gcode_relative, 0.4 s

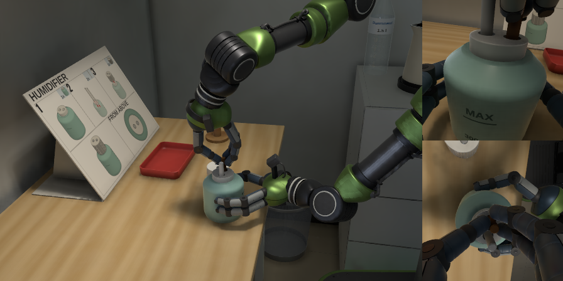R 510 108 133, -21 -18 -96, -98 0 22, 1, tips 0 -11 145, 12 5 145, -12 10 147. L 508 124 55, 99 -4 -11, -4 -100 0, 82, tips 0 51 145, 12 -48 146, -12 -49 146. Base. Camera 475 941 589, 6 -89 -44, -100 -5 -4

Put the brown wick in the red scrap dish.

T1 G91 G1 X-0.7 Y-0.3 Z6.4 A0.0 B0.0 C0.0 S0.0
T1 M100 (thumb) 0.0 0.9 1.0
T2 G91 G1 X0.0 Y0.0 Z0.0 A0.0 B0.0 C0.0 S67.3
